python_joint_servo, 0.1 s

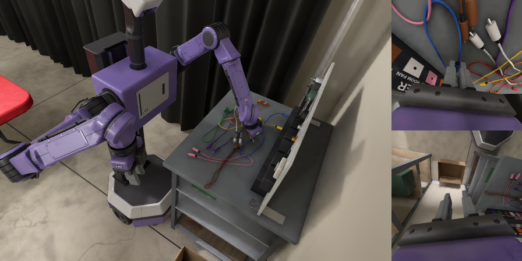R joints 136 84 82 117 -11 -145 73, 383 -359 1073, 14 6 -99, -39 92 0, 27. L joints 141 -6 9 101 -30 -45 114, 553 236 841, 22 36 -91, -85 52 0, 12. Torso joints 646. Base. Camera 700 -607 1674, -34 61 -72, 82 56 8
right.servo_j([2.368, 1.458, 1.425, 2.044, -0.199, -2.533, 1.276])
right.gripper.move(0.027)
left.servo_j([2.462, -0.098, 0.163, 1.755, -0.532, -0.782, 1.989])
left.gripper.move(0.012)
torso.move(0.646)
base.move(0.000, 0.000, 0.000)

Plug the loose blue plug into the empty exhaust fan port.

right.servo_j([2.367, 1.457, 1.425, 2.046, -0.202, -2.529, 1.276])
left.servo_j([2.593, 0.109, 0.171, 1.781, -0.556, -0.877, 1.756])
left.gripper.move(0.000)
